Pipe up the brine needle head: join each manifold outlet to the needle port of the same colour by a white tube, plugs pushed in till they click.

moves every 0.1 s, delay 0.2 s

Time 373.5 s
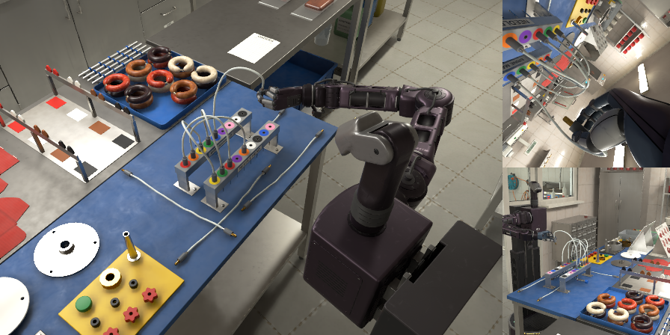C546 R508693508423509563437500422009t515528604i521550605m505549604r491536547l482535543e614674468

R513499508483498477500
R514507510486499482500e492486502
R513516510491497489500e493502504
R513529511498495498500e498520504
R511538512504494506500e498526504
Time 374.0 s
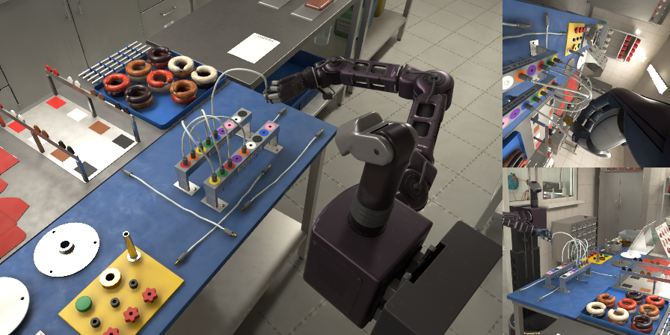C546 R514695510426545551443500418009t515528604i521550605m505549604r491536547l482535543e610662469

R510545511507494512500e496530505
R508545510508494514500t499523490i498490496e491527506
R505543508507495512500
R501537507506497509500
R498530504504498506500
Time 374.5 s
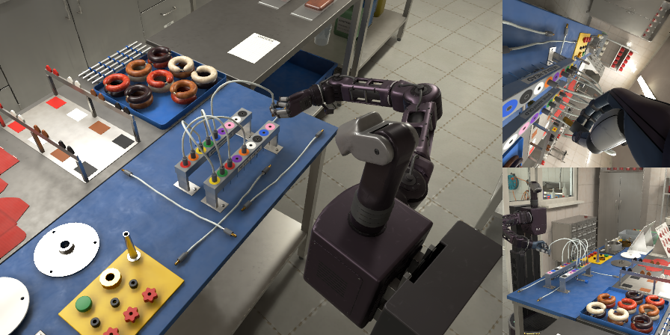C546 R519714516416531545452499412009t514528604i521550605m505549604r491536547l482535543e608673471

R497522502
R498514500
R498508499
R499503499
hold
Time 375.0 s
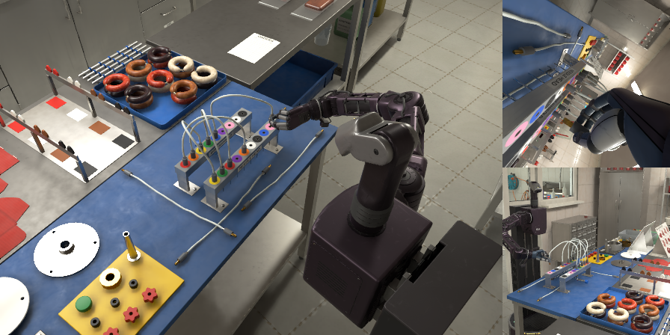C546 R518726518413523544454499411009t513528604i521550605m505550604r491536547l482535543e602681473

hold
hold
R496503501501500498500
R492506503501500497500
R486511505501500495500
R484513506502500495500
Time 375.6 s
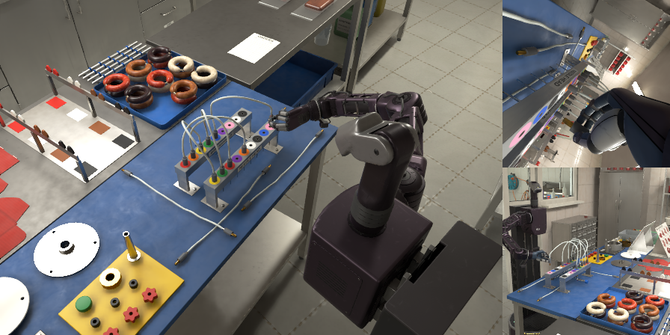C546 R517727518414524544454500411009t513528604i521550605m505550604r491536547l482535543e601682474

R487514504502500496500
R493513502
R498512500500501499500
R500509499
R500507499
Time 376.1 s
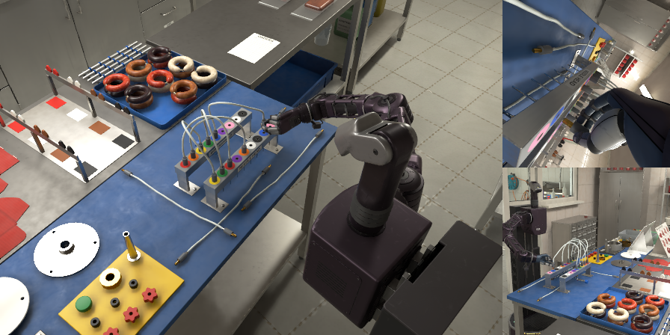C546 R512733521415528545455504411009t513528604i521550605m505550604r491536547l482535543e593684476

R500504499
hold
hold
R500500499
hold
